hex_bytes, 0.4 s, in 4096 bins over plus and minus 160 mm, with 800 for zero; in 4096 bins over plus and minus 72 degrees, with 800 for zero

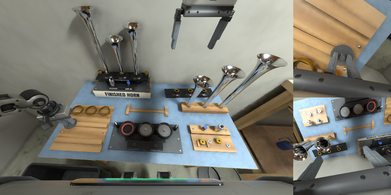R 146 138 327, 0 100 0, -100 0 0, 110. L -419 499 223, 0 100 0, -98 0 -21, 24. Base. Head 0 52. Camera 521, 0 78 62, 100 0 0

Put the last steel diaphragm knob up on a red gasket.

80080080080080080000080C7E77AF800800800EDF800800800800800
